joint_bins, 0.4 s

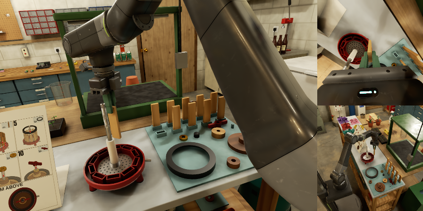R joints -33 46 56 0 78 -19, 614 276 204, 0 0 -100, 78 -62 0, 11. Torso joints 514. Base. Camera -14 273 471, 88 -24 -41, -29 -96 -7

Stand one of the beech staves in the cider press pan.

103 132 121 128 131 212 1 128 128 128 128
